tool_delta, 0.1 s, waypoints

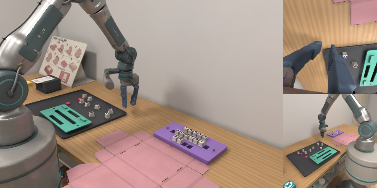R -65 528 1138, 0 100 -1, -94 0 -34, 25. Base. Camera 1371, 1 38 92, 100 -2 0

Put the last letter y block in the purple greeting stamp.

R430563518499500513500 B500499500
